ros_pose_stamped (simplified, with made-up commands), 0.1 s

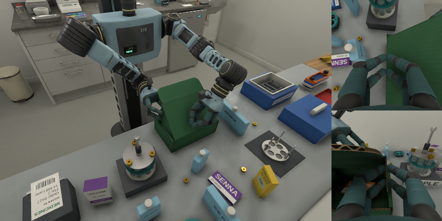R 513 -89 947, 98 -3 -21, -4 -100 -1, 0, tips 19 -8 130, 19 7 130, -19 8 131, -19 -6 130. L 623 1 945, -1 -55 -84, -100 2 0, 0, tips 18 6 130, 19 -7 130, -19 -9 131, -19 4 130. Base. Camera 942 -347 1430, -61 40 -68, 52 85 3
right_pose: {position: {x: 0.5130, y: -0.0887, z: 0.9465}, orientation: {x: 0.777, y: -0.017, z: 0.630, w: 0.008}}
right_gripper: {position: 0.0000}
right_thumb: {thumb_x: 0.0185, thumb_y: -0.0078, thumb_z: 0.1304}
right_index: {index_x: 0.0186, index_y: 0.0069, index_z: 0.1305}
right_middle: {middle_x: -0.0186, middle_y: 0.0082, middle_z: 0.1306}
right_ring: {ring_x: -0.0186, ring_y: -0.0065, ring_z: 0.1304}
left_pose: {position: {x: 0.6228, y: 0.0011, z: 0.9448}, orientation: {x: 0.670, y: -0.685, z: 0.200, w: 0.203}}
left_gripper: {position: 0.0000}
left_thumb: {thumb_x: 0.0184, thumb_y: 0.0061, thumb_z: 0.1300}
left_index: {index_x: 0.0186, index_y: -0.0070, index_z: 0.1300}
left_middle: {middle_x: -0.0186, middle_y: -0.0090, middle_z: 0.1305}
left_ring: {ring_x: -0.0186, ring_y: 0.0041, ring_z: 0.1296}
base: {forward: 0.0000, left: 0.0000, turn_left: 0.000}

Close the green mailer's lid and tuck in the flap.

right_pose: {position: {x: 0.5133, y: -0.0887, z: 0.9462}, orientation: {x: 0.777, y: -0.018, z: 0.629, w: 0.008}}
right_gripper: {position: 0.0041}
right_thumb: {thumb_x: 0.0185, thumb_y: -0.0118, thumb_z: 0.1304}
right_index: {index_x: 0.0186, index_y: 0.0109, index_z: 0.1305}
right_middle: {middle_x: -0.0186, middle_y: 0.0122, middle_z: 0.1306}
right_ring: {ring_x: -0.0186, ring_y: -0.0105, ring_z: 0.1304}
left_pose: {position: {x: 0.6135, y: 0.0021, z: 0.9351}, orientation: {x: 0.679, y: -0.676, z: 0.202, w: 0.201}}
left_thumb: {thumb_x: 0.0184, thumb_y: 0.0041, thumb_z: 0.1287}
left_index: {index_x: 0.0186, index_y: -0.0033, index_z: 0.1286}
left_middle: {middle_x: -0.0186, middle_y: -0.0045, middle_z: 0.1288}
left_ring: {ring_x: -0.0186, ring_y: 0.0020, ring_z: 0.1285}
base: {forward: 0.0001, left: 0.0002, turn_left: 0.000}
